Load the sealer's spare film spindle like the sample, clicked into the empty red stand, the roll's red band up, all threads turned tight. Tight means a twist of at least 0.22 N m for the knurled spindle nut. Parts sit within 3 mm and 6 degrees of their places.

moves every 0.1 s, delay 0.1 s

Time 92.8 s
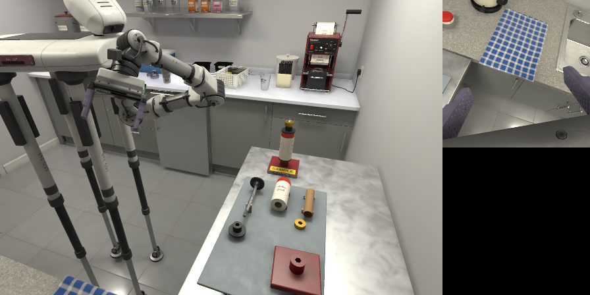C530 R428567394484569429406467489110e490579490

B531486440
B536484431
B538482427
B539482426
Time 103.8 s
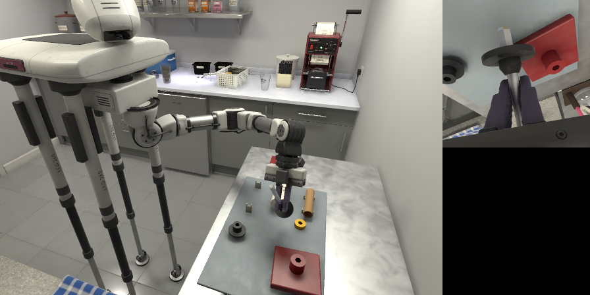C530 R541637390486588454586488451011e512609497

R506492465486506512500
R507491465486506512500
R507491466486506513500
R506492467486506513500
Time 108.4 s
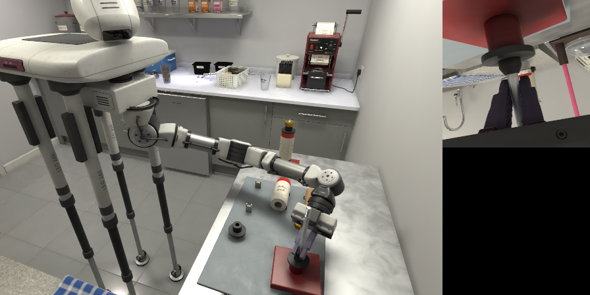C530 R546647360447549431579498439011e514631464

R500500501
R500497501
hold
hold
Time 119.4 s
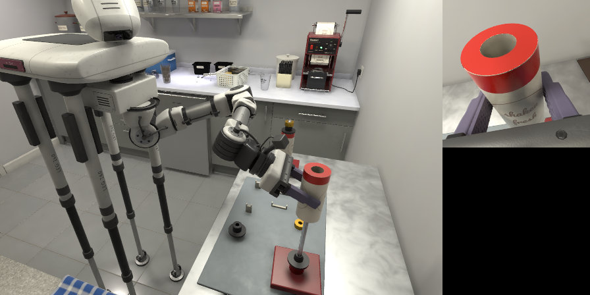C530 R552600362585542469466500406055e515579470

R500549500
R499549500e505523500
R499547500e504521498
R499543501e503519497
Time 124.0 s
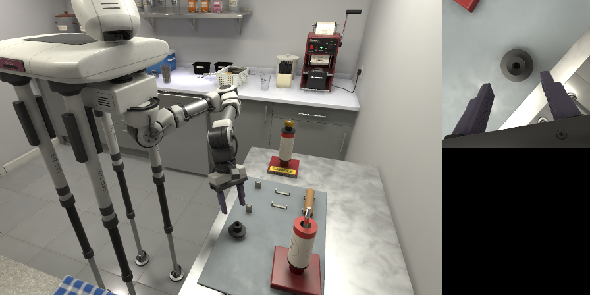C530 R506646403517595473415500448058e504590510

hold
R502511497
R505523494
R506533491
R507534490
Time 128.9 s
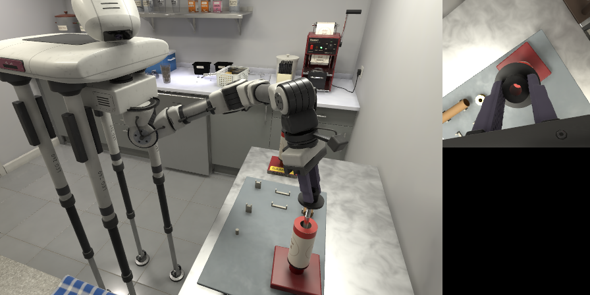C530 R549600363525595480433502426028e512571459

R500509500
R500510500
R500513500
R500516500
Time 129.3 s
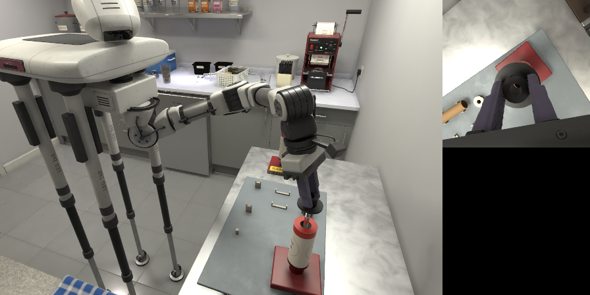C530 R549604363525595479433502426028e513572459

R500518500
R500519500
R500520500
R500519500
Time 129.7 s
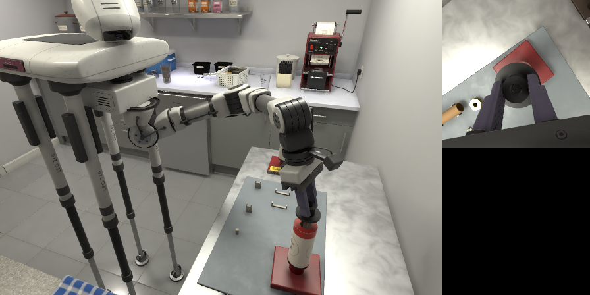C530 R549611363525595480433502426028e514575461

R500516500
R500513500
R500511500
R500509500
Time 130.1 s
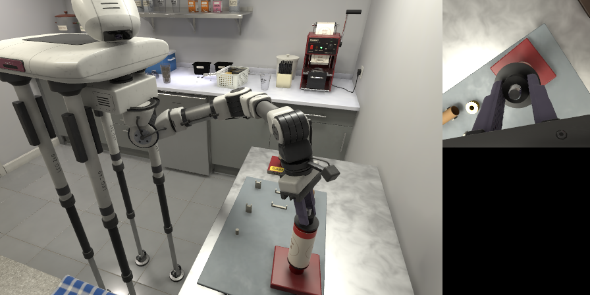C530 R549617363525595479433502426028e515578462

hold
hold
R500500500
hold
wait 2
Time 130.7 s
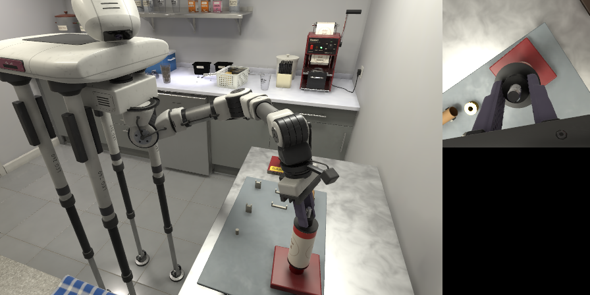C530 R549619363525595479433501426028e515579462

R500500500500500500522
hold
hold
hold
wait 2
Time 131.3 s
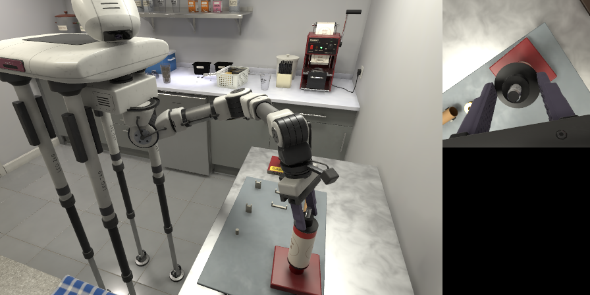C530 R549619363525595479433502426050e515579462

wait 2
R497492502
R494482505
R492469508
R492462511500498500500
R498458519502493502500
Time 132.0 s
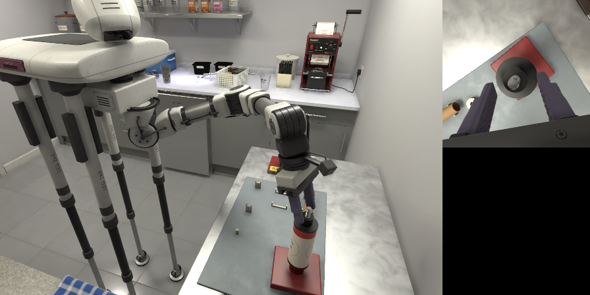C530 R547612365525595479433502426050e514576463

R504459528503488505512
R510465535504484507500
R513474536504483508500
R515492536504482508500
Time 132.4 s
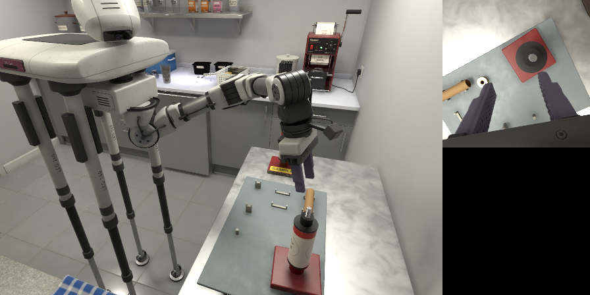C530 R549595377522597487447501415062e510566466

R516511535504482508500
R515530533503483507500
R513543530502486506500
R510551525502488506500
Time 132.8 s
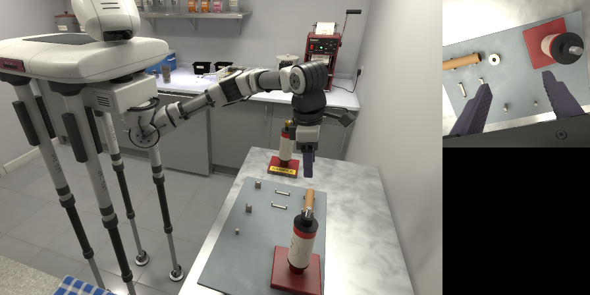C530 R555598389515599495466501406062e510567470

R509553521501490505500
R509554518501491504500
R508555518501491504500
R508555517501491504500
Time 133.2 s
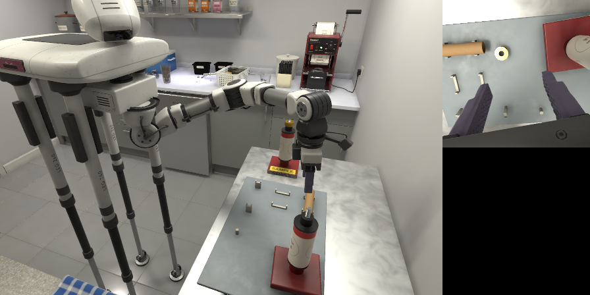C530 R559619398508600499481500402062e513577477

R507554516500492504500
R506550515500493503500e504529511
R505544512500493503500
R503536508500494502500
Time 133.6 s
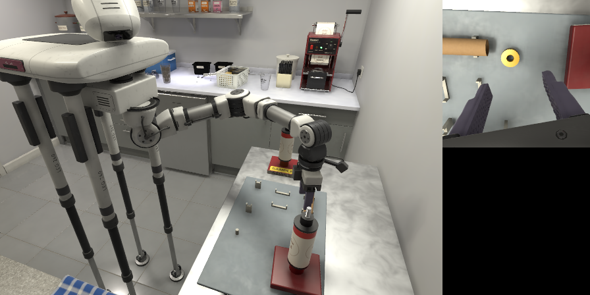C530 R562641404503600500492501400062e515588482

R502528505500496502500
R501515502500498501500
hold
R500500500
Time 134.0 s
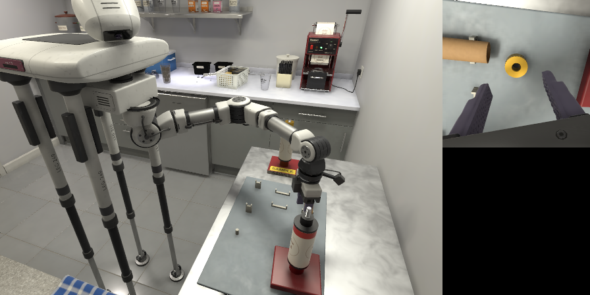C530 R563652407500600500498500400062e516594483

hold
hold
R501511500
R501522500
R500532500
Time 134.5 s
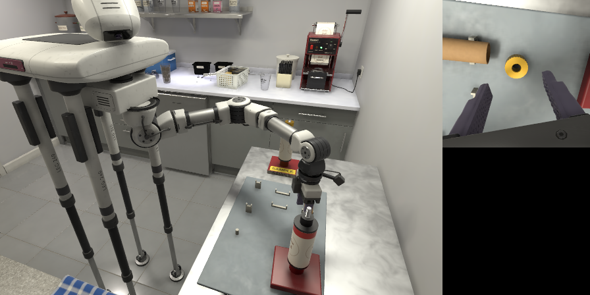C530 R563653407500600500498500400062e516595483

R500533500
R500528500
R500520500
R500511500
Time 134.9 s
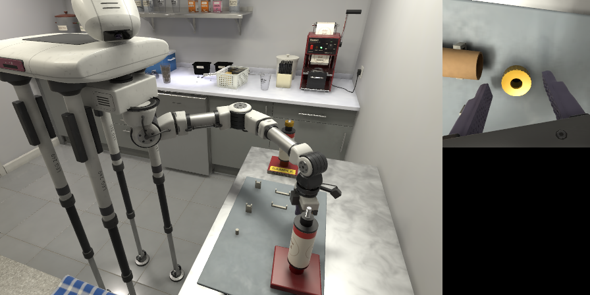C530 R563666407500600500498500400062e516601483

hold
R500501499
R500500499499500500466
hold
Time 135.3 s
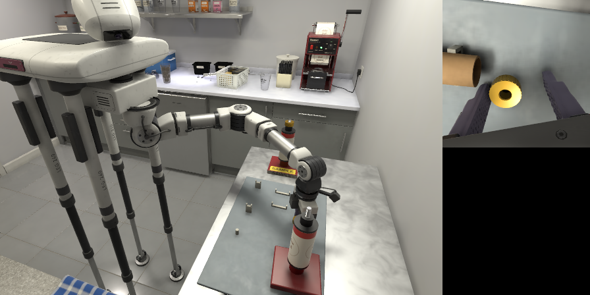C530 R563668407500600501498501400063e516602483

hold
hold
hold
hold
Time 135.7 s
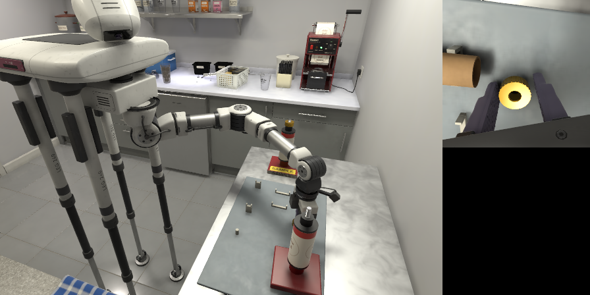C530 R563669407500600500498500400034e516602484

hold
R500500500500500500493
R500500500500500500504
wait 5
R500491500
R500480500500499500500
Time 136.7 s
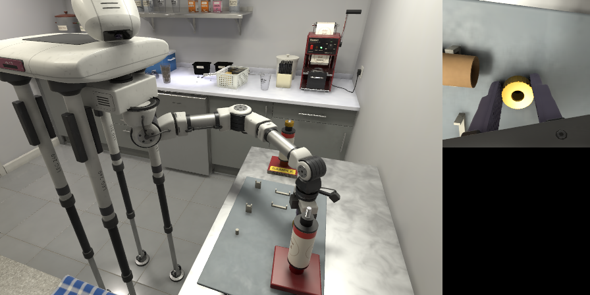C530 R563669406500600500498500400034e516602483

R499468498500498500500
R498462495500497500500
R497455489500495500500
R496451485500492500500
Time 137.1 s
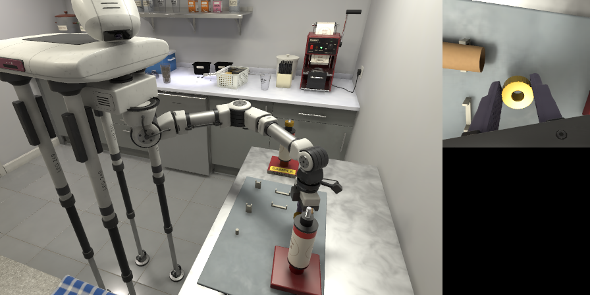C530 R563658406500600500500500400034e516597483

R495448482500489501500
R494448480500488501500
R494447479500488501500
R493448479500489500500
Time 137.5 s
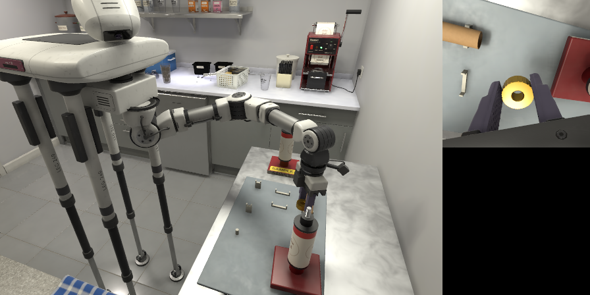C530 R561638399499600500514500401034e516586477

R493448478500488500500
R493449477500488501500
R493452473500488501500
R492456469500489500500
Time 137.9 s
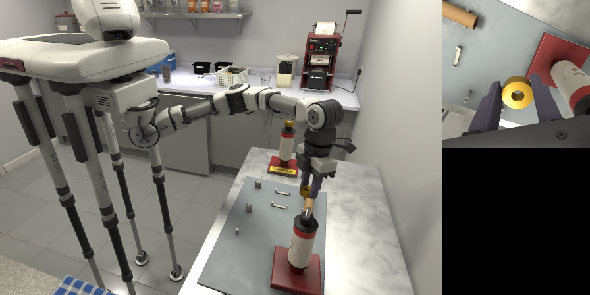C530 R558617390499600499530500405034e514576467

R489466463500490500500
R488476459500491500500
R488490459500493500500
R490499463500495500500
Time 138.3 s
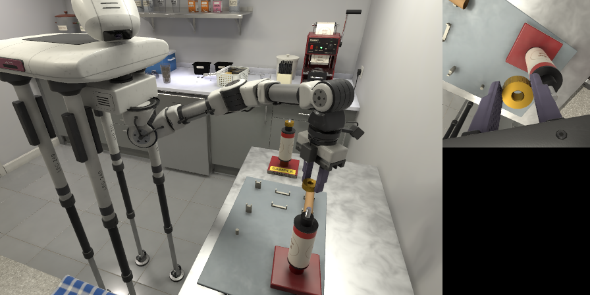C530 R554603376498600499544500410034e511569452

R493507474
R496510484500498500500
R498508493
hold
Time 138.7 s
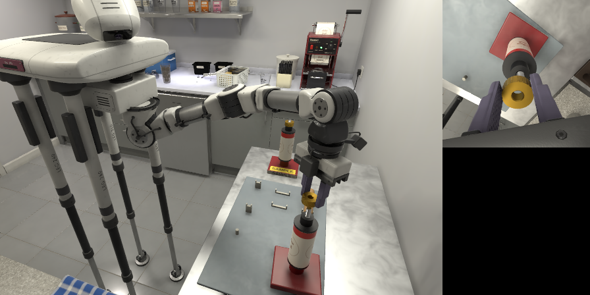C530 R550604365499600499548500412034e509570442

R500500500
hold
hold
R501502500
R502504501500500499500
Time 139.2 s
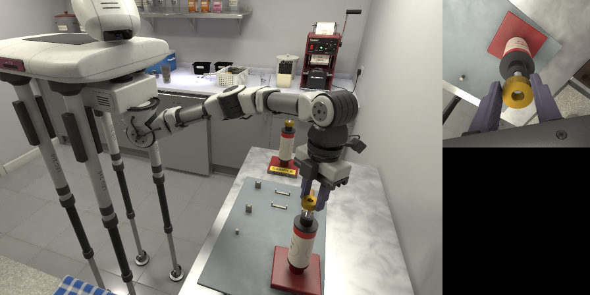C530 R550605364499600499549500413034e509570441

R502506501
R501506500
R500508500
R500509500
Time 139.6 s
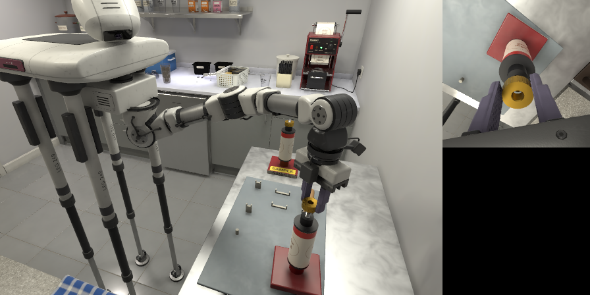C530 R551607365499600499549500413034e510571442

R500509500
R500509500
R500507500
R500505500
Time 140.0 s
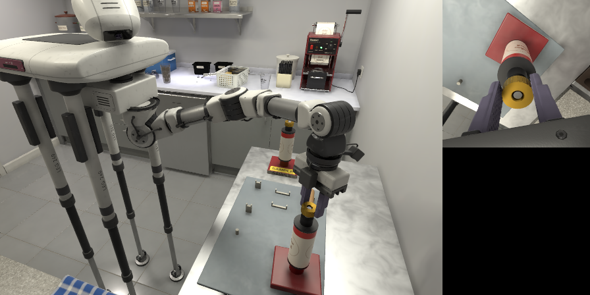C530 R551611365499600499549500413034e511573443

hold
hold
R501501500500509499500
R501501499500519499500
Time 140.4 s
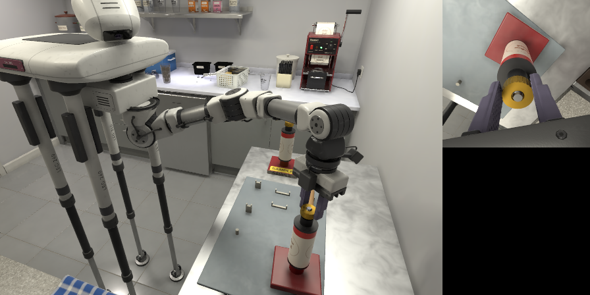C530 R551612364499600499549500413034e511573443

R501501499500524499500
R501501499500525499500
R501501499500525499500
R501501499499525499500
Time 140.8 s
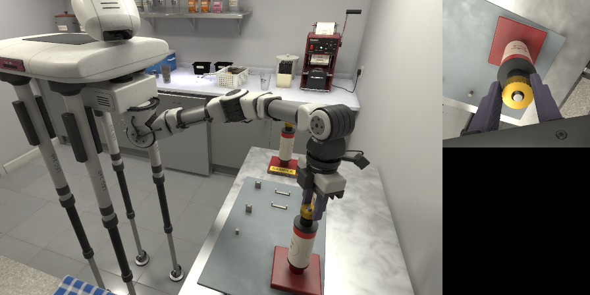C530 R551612364499600500522500402034e511574443

R501501499499524499500
R500501499499524499500
R500501499499525500500
R500501499499525500500
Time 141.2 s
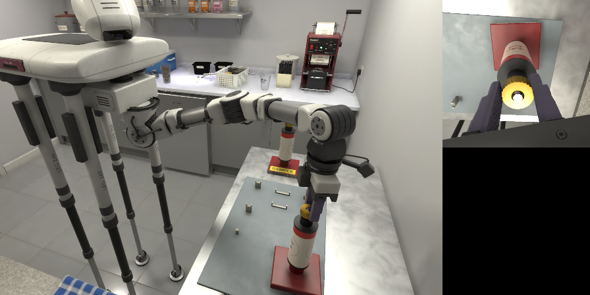C530 R551612363500600500485500401034e511575442

R500501500499525500500
R500501500499524500500
R500501500499525500500
R500501500499525500500
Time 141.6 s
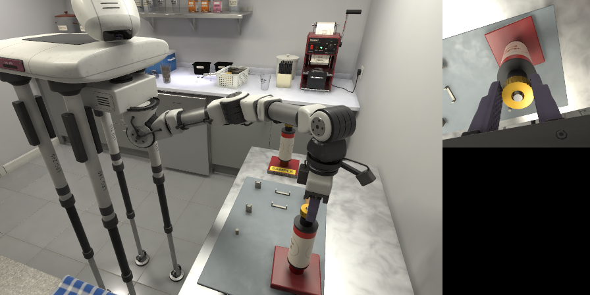C530 R551612363500600500457500410034e511575441

R499501500499525500500
R499501500499524500500
R499501500499524500500
R499501500499525500500
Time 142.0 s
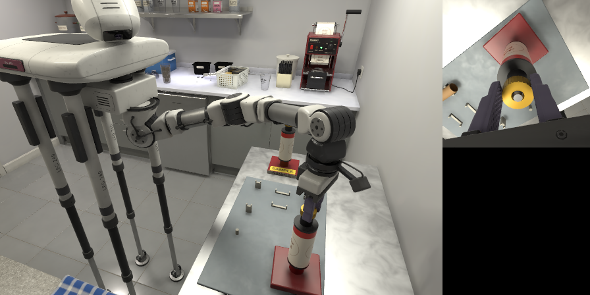C530 R550612362500600500429500429034e511576441

R499501501499525500500
R499501501500525500500
R499501501500524500500
R499501501500525500500
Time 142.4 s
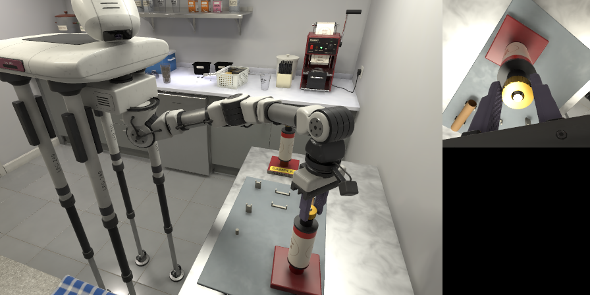C530 R550612362500600499408500460034e511577441

R499501501500525500500
R499501501500525500500
R499501502500524500500
R500501502500524500500
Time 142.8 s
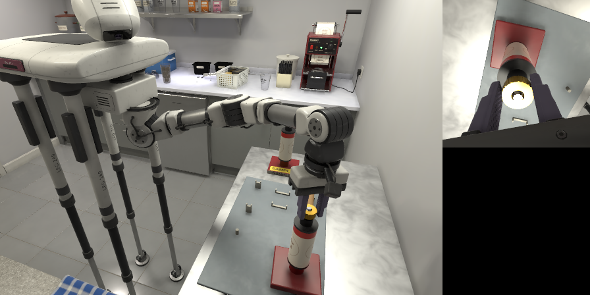C530 R549612362500600500401500489034e511577441

R500501502500525500500
R500501502499525499500
R500501502499525499500
R500501502500524500500
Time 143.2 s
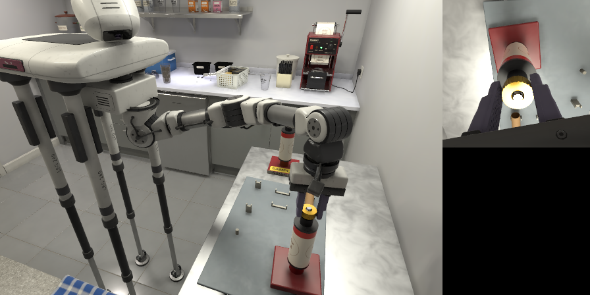C530 R549612362500600499402500522034e512578441

R500501502500524499500
R500501502500524499500
R500501503500525499500
R500501503500525499500
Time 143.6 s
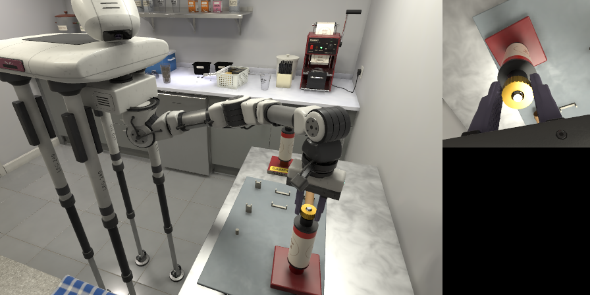C530 R548612362499600499415500553034e512578442

R501501503500524499500
R501501503500524499500
R501501503500524499500
R501501503500525499500
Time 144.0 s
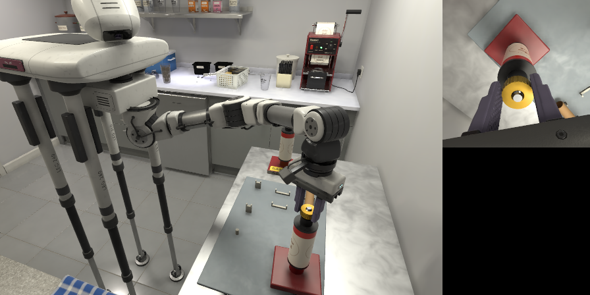C530 R547612362499600499437500578034e512579442

R501501503500525499500
R501501503499523499512
R502501502499515499500
hold
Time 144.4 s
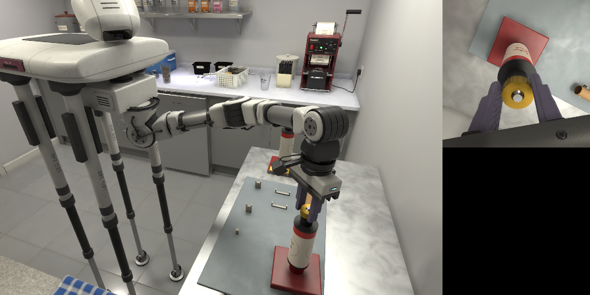C530 R547612363499600499469500595034e513579443

hold
R501501501
hold
R500500500
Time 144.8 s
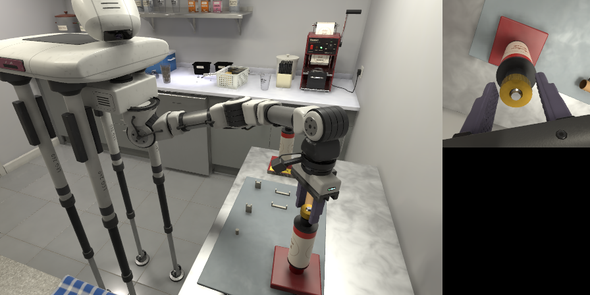C530 R548613364500600499471501596046e513579443

R503500501
R506500502500496500500
R505500501501479500500
R502500500501459500500e499501499
